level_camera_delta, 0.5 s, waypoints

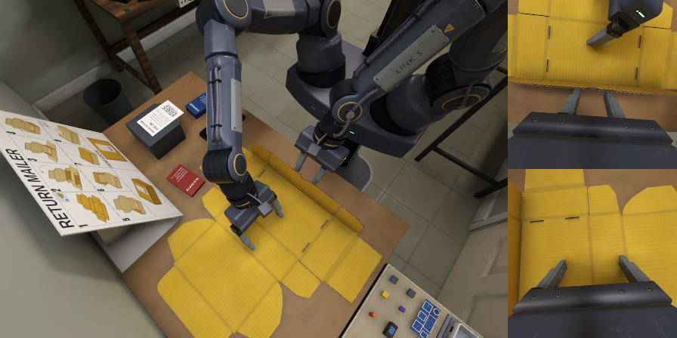R 18 625 159, 37 86 -35, -68 0 -74, 99. L 126 581 287, -23 94 -24, -74 0 68, 44. Base. Camera 643, -1 88 47, 100 2 0

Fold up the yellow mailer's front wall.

R502508502501500501501 L471516470499500501500 B500500500
